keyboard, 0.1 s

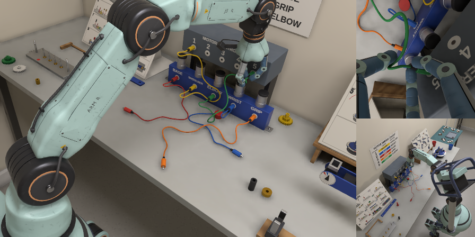R 271 539 888, 17 96 20, 60 -26 76, 24, tips 0 -40 146, 9 -4 145, -10 -3 146. Base. Camera 729, 5 64 77, 100 -8 0

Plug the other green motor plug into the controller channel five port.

> a1 s1 z3 index 2 1 0 middle 0 1 1
